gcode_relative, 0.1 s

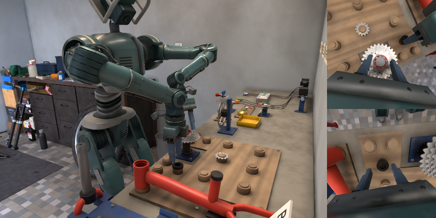R 413 -167 73, 0 1 -100, -14 99 1, 55. L 386 -19 117, 36 -27 -90, -59 -81 1, 51. Base. Camera 777 -834 469, -50 82 -28, 86 51 -3

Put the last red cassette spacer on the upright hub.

T2 G91 G1 X11.8 Y0.7 Z3.8 A-0.6 B-0.4 C-1.5 S57.0
